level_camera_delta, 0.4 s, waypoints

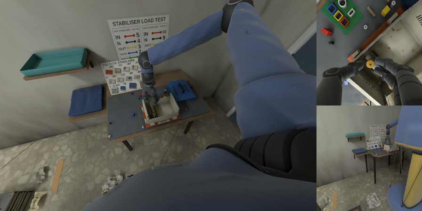R -65 668 542, 0 100 0, 87 0 -49, 29, tips 0 -27 176, 15 25 178, -15 25 178. Base. Head -17 53. Camera 1570, 0 80 60, 100 0 0

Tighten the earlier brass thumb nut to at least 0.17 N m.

R500499499500409500501t500500500m500500500 B500500500
